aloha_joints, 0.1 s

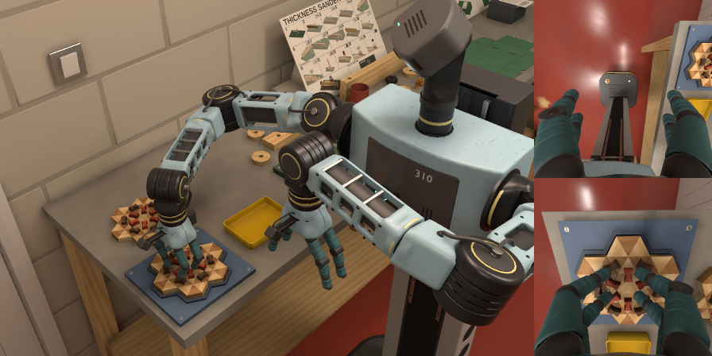R joints 40 76 -44 113 -101 91 -58, 415 -360 59, 1 0 -100, 0 -100 0, 30, tips 19 -23 131, 19 23 131, -19 23 131, -19 -23 131. L joints 105 9 -80 100 -73 99 4, 345 -51 244, 0 0 -100, 0 -100 0, 112, tips 19 66 131, 19 -66 131, -19 -66 131, -19 66 131. Torso joints 684. Base. Camera 895 444 1001, -54 -58 -61, -71 70 -3
[1.833, 0.153, -1.394, 1.740, -1.275, 1.735, 0.063, 1.00, 0.019, 0.066, 0.131, 0.019, -0.066, 0.131, -0.019, -0.066, 0.131, -0.019, 0.066, 0.131, 0.690, 1.331, -0.760, 1.977, -1.764, 1.584, -1.008, 0.27, 0.019, -0.023, 0.131, 0.019, 0.023, 0.131, -0.019, 0.023, 0.131, -0.019, -0.023, 0.131, 0.684, 0.000, 0.000, 0.000]

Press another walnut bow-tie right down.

[1.833, 0.153, -1.394, 1.739, -1.276, 1.735, 0.063, 1.00, 0.019, 0.066, 0.131, 0.019, -0.066, 0.131, -0.019, -0.066, 0.131, -0.019, 0.066, 0.131, 0.680, 1.333, -0.765, 2.034, -1.768, 1.582, -0.952, 0.27, 0.019, -0.023, 0.131, 0.019, 0.023, 0.131, -0.019, 0.022, 0.130, -0.019, -0.022, 0.130, 0.684, 0.000, 0.000, 0.000]
